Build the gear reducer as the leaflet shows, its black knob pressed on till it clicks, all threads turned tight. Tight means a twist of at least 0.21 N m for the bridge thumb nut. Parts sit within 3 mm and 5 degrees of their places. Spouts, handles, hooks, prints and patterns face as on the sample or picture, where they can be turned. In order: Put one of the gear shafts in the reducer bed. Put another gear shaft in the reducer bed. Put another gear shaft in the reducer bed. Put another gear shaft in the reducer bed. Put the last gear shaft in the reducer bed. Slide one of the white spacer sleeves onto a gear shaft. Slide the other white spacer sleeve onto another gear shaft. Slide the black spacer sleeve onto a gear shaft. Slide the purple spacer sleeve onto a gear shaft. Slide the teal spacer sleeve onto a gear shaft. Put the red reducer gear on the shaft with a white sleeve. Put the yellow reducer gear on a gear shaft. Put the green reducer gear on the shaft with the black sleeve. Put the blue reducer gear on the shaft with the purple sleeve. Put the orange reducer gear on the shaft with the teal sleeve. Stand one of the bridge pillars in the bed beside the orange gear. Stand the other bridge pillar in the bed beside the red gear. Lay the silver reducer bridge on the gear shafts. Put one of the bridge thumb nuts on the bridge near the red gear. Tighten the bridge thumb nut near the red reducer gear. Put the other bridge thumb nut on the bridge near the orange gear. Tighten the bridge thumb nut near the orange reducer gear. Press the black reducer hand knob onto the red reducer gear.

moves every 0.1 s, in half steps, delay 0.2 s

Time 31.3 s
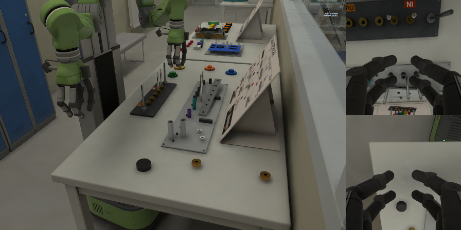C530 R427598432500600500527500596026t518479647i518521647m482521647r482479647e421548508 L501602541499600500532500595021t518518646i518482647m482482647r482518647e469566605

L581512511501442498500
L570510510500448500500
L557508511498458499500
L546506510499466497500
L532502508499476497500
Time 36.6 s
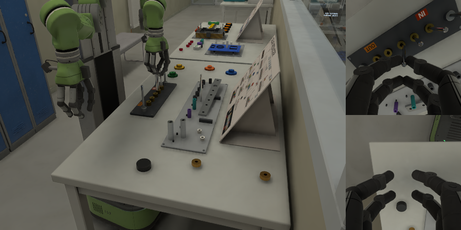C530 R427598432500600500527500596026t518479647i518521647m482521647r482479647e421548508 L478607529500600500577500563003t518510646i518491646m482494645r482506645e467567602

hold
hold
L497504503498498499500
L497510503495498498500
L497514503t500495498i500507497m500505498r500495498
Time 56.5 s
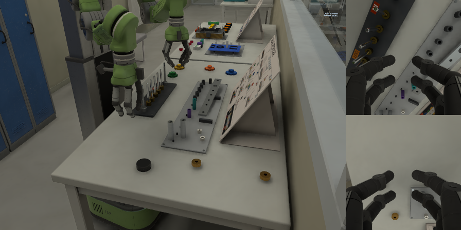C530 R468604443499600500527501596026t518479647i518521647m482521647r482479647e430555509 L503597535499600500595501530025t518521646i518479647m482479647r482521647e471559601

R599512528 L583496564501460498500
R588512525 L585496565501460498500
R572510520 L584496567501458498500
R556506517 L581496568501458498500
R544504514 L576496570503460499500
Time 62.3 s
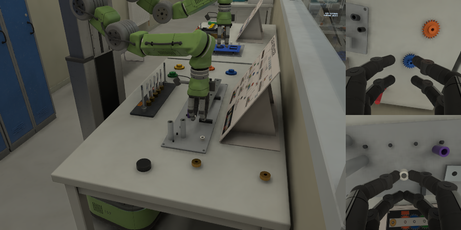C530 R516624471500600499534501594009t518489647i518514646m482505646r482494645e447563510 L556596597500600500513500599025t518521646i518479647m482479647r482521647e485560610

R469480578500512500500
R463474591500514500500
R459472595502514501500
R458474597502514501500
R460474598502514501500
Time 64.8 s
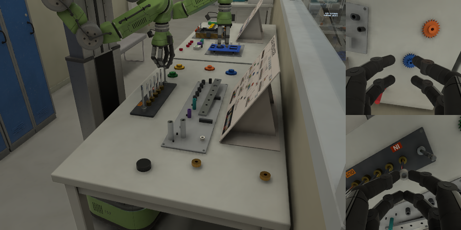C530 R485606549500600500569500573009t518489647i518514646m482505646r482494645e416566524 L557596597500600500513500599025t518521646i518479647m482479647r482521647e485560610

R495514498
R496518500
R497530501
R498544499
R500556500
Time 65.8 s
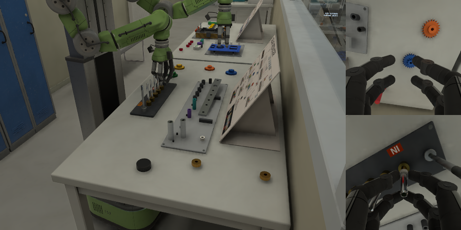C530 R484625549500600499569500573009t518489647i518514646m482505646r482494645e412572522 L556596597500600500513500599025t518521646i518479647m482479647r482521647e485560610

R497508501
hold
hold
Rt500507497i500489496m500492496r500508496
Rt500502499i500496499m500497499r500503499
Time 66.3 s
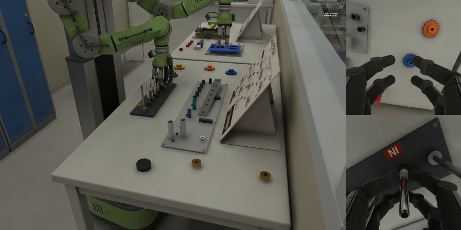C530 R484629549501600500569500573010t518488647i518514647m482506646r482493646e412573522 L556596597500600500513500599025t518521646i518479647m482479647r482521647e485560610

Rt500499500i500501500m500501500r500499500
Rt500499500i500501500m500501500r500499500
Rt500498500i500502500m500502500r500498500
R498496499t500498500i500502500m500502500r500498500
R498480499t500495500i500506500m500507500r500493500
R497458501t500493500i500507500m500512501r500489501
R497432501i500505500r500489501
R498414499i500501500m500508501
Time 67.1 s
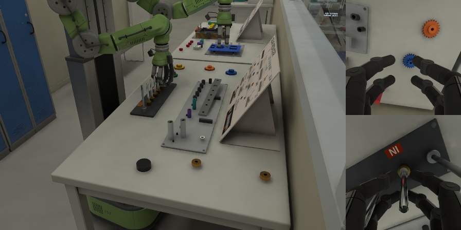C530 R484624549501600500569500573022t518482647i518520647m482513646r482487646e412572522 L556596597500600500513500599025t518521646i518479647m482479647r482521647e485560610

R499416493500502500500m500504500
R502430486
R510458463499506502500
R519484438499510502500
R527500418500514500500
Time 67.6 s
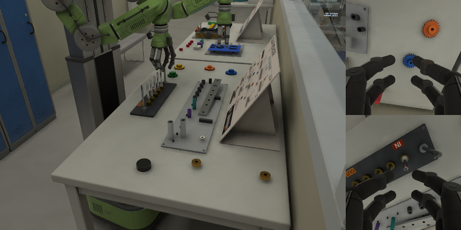C530 R485606546501600500570499572026t518479647i518521647m482521647r482479647e414567523 L556596597500600500513500599025t518521646i518479647m482479647r482521647e485560610

R530508406498516499500
R531512400498518499500e521498507
R530512397498518499500e530498503
R531510398498518499500e538502498
R531510400498516499500e544502490
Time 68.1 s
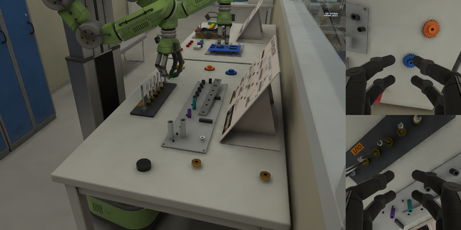C530 R494607519500600500580499560026t518479647i518521647m482521647r482479647e419565525 L556596597500600500513500599025t518521646i518479647m482479647r482521647e485560610

R531510398498516499500e550502483
R531512398498518499500e553500476
R533512399498518499500
R533512399498518499500
R533512399498518499500
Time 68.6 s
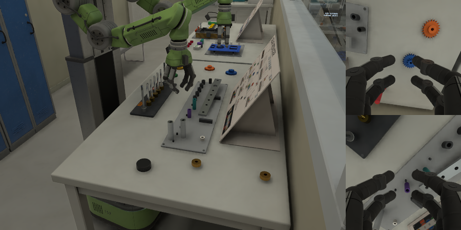C530 R503611491500600501589499546026t518479647i518521647m482521647r482479647e433565520 L556596597500600500513500599025t518521646i518479647m482479647r482521647e485560610

R533512399498516499500
R533512399496516498500
R535512399496518498500
R534512401498518499500
R533512403498516499500
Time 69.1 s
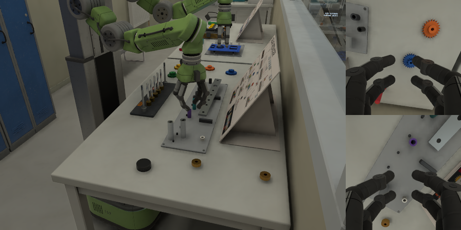C530 R511614466500600501595500532026t518479647i518521647m482521647r482479647e446564509 L556596597500600500513500599025t518521646i518479647m482479647r482521647e485560610

R529518418498514499500
R523524436498512499500
R513534462
R506542483497504497500
R502538496
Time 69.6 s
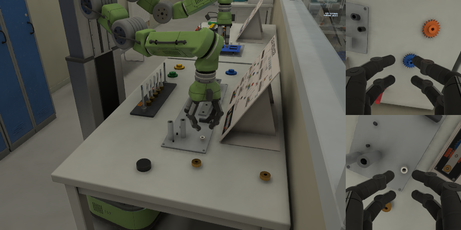C530 R519620444499600501598501520026t518479647i518521647m482521647r482479647e459557494 L556596597500600500513500599025t518521646i518479647m482479647r482521647e485560610

R501524503
R500512504
R499502502
hold
hold
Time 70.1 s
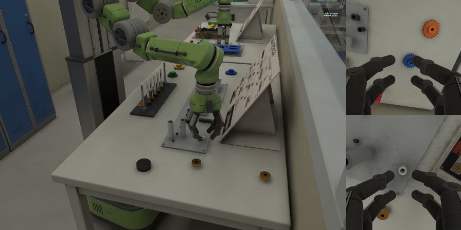C530 R519627443500600500598500518026t518479647i518521647m482521647r482479647e460558492 L556596597500600500513500599025t518521646i518479647m482479647r482521647e485560610

R497508501
R497516501499500502500
R497518501
R499516502t500503500i500497500m500497500r500503500
R497516503t500506500i500495500m500495500r500506500
R497512501i500495500m500495500
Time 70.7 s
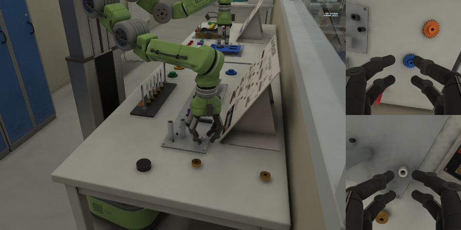C530 R519631442499600500598501518026t518479647i518521647m482521647r482479647e460559492 L556596597500600500513500599025t518521646i518479647m482479647r482521647e485560610

R497506501t500506500i500495500m500495500r500506500
Rt500505500i500495500m500495500r500506500
Rt500505500i500495500m500495500r500506500
Rt500501500i500499500m500495500r500506500
Rm500494500r500506500
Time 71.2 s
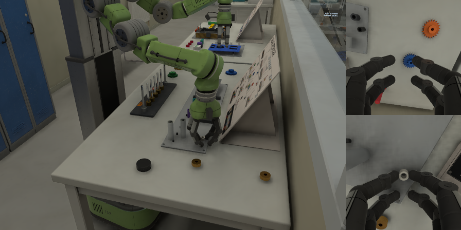C530 R519633443499600500598501518012t518487647i518515647m482513647r482488647e460559492 L556596597500600500513500599025t518521646i518479647m482479647r482521647e485560610

Rt500500499i500500499m500494500r500506500
Rm500494499
Rt500504498i500495498m500497498r500504498
Rt500508498i500489497m500492496r500508496
Rt500511497i500485495m500488494r500513493
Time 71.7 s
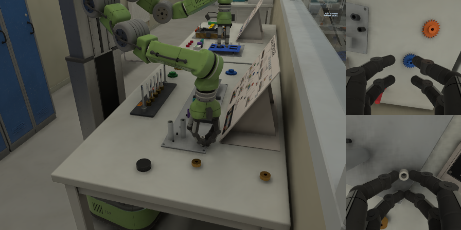C530 R519633443499600500598501518013t518487647i518516647m482508647r482494647e460559492 L556596597500600500513500599025t518521646i518479647m482479647r482521647e485560610

R500498500t500510496i500485494m500488494
Rt500510496m500488494
R497496501r500512494
R497480501
R498460505
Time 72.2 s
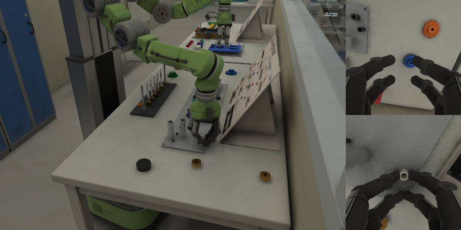C530 R519633443499600500598501518009t518489647i518514647m482507646r482495646e461559492 L556596597500600500513500599025t518521646i518479647m482479647r482521647e485560610

R496444518500498500500
R492436536502494501500
R490442555502490501500
R488456569500488500500
R487472577500486500500
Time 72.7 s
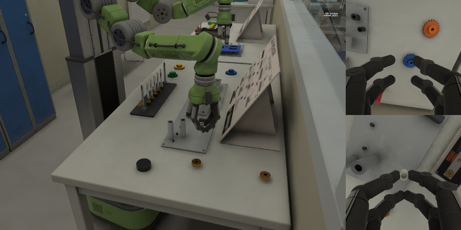C530 R518619450500600500597500523009t518489647i518514647m482507646r482495646e457560497 L556596597500600500513500599025t518521646i518479647m482479647r482521647e485560610

R486482579502486501500
R483486589502484501500
R480486601502482501500
R474484605501482503500
R470484605501482503500
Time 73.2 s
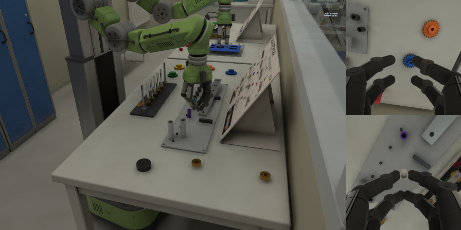C530 R515614470500600500594500535009t518489647i518514647m482507646r482495646e450564507 L556596597500600500513500599025t518521646i518479647m482479647r482521647e485560610

R465484605502482501500
R461486605502480501500e445496539 Le503502499
R455486603502480501500
R451484597502480501500
R449486591502482501500
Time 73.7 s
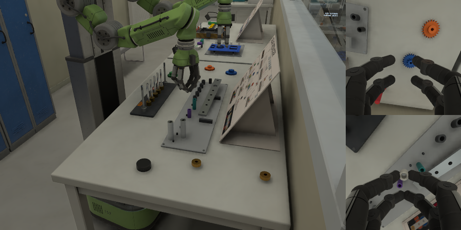C530 R506610499500600499586500551009t518489647i518514647m482507646r482495646e436565520 L556596597500600500513500599025t518521646i518479647m482479647r482521647e485560610

R448488584502484501500
R453490569502486501500
R462490555502488501500
R468492547502490501500
R468494545502490501500
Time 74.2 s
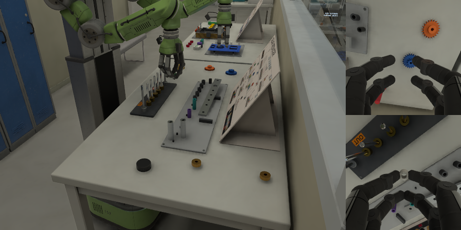C530 R493606521500600499577500563009t518489647i518514647m482507646r482495646e420565525 L556596597500600500513500599025t518521646i518479647m482479647r482521647e485560610

R462494555502488501500
R455496565500488500500
R462500553500490500500
R474506532502494501500
R489508515502496501500
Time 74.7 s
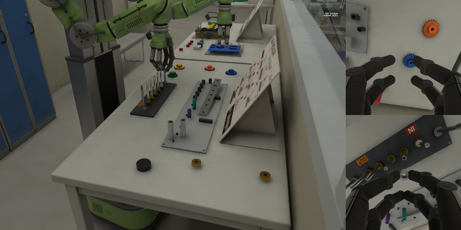C530 R483605536500600499570500571009t518489647i518514647m482507646r482495646e411564524 L556596597500600500513500599025t518521646i518479647m482479647r482521647e485560610

R496506505
R499502502
hold
hold
hold
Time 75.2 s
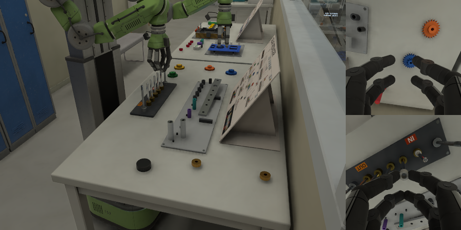C530 R481606539500600500568500573009t518489647i518514647m482507646r482495646e409565523 L557596597500600500513500599025t518521646i518479647m482479647r482521647e485561610

R496506498
R495514498
R495516498499502502500
R496518498
R497530501
R499544502
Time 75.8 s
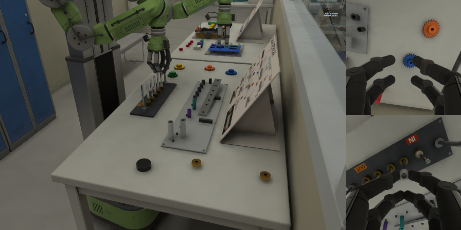C530 R481609538499600500569501572009t518489647i518514647m482507646r482495646e409566523 L556596597500600500513500599025t518521646i518479647m482479647r482521647e485561610

R497556501
R498560499
R497554501
R497544501
R498532499
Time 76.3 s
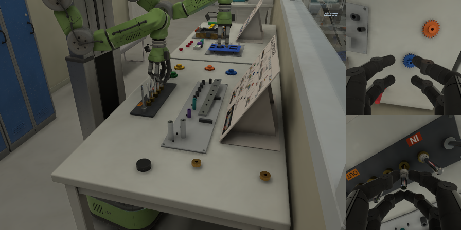C530 R481623538499600499569501572009t518489647i518514647m482507646r482495646e407571522 L556596597500600500513500599025t518521646i518479647m482479647r482521647e485561610

R498520499
R496508500
hold
hold
hold
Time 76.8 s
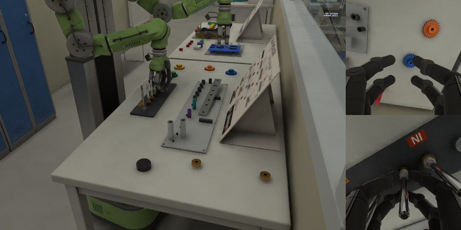C530 R481629539499600500569501572009t518489647i518514646m482507646r482495646e406572522 L556596597500600500513500599025t518521646i518479647m482479647r482521647e485560610

hold
Rt500505498i500493497m500494497r500506497
R498500499t500499500i500499500m500499500r500501500
Ri500501500m500501500r500499500
R497498501t500498500i500501500m500501500r500498500
Rt500498500i500502500m500502500r500498500
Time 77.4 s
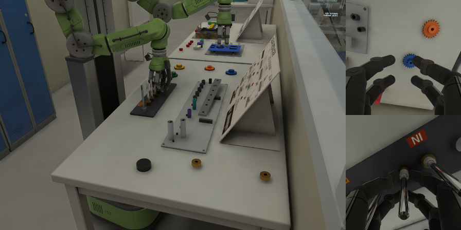C530 R481629539499600500569501572011t518488647i518515647m482508646r482494647e406572522 L556596597500600500513500599025t518521646i518479647m482479647r482521647e485561610

R498496499t500497500i500503500m500503500r500497500 L496500498500498500500
R498482499t500493500i500508500m500510500r500488500 L493508492500488500500
R497460501m500511500r500487500e502500501 L488518483500478500500e490506498
R497434501i500504500e504504502 L480530471500462500500e482510496
R498414499i500499500e508504502 L474542462500448500500e477518496
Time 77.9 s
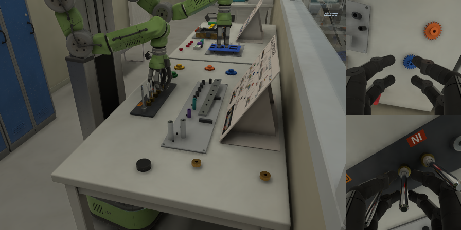C530 R481625539499600500569501572025t518481647i518522647m482516646r482485647e407572522 L555598596500600500504500600025t518521646i518479647m482479647r482521647e484561610

R500414496500496500500i500498500 L472550454500440500500e477530496
R506424487500492500500m500501500r500499500 L470554451500436500500
R516450465499484502500 L471554449498434499500
R526474444499476502500 L470554451498434499500
R532486425500466500500 L474548455500440500500
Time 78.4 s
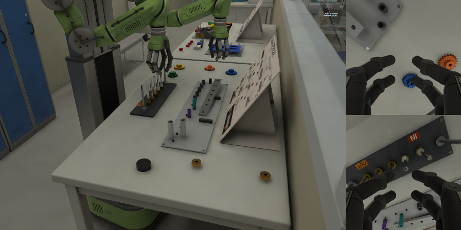C530 R482606536500600500566500575026t518479647i518521647m482520646r482479647e410569523 L549611584500600501456499590025t518521646i518479647m482479647r482521647e480567609

R538490412498458499500 L476544461500446500500
R541492406498456499500 L479534468498456499500
R541492405498456499500 L483526475498466499500
R541490405498456499500 L488518483498476499500
R538490403498454499500 L493512490498484499500
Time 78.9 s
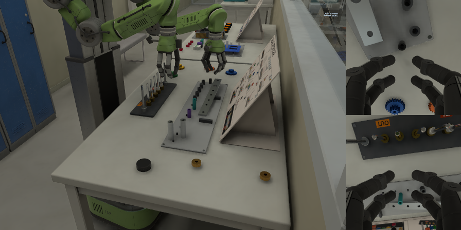C530 R492602514499600500536500593025t518479647i518521647m482521646r482479647e419563526 L543623573500600500418500558025t518521646i518479647m482479647r482521647e476574608

R520490399498452499500 L495506496
R500490399499450497500 L496500498500498500500
R473492406499450497500
R449492410496452498500
R435492417496454498500
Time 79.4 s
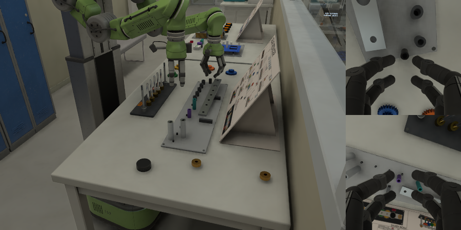C530 R498600486500600501491499600025t518479647i518521647m482521646r482479647e431558520 L542625571500600500413500549025t518521646i518479647m482479647r482521647e475575608

R430492422498454499500
R429494424497456501500e487468494 Le503502499
R430494422497456501500e493474490 Le503504499
R429494424497456501500e499492482
R432494427497458501500e502500477
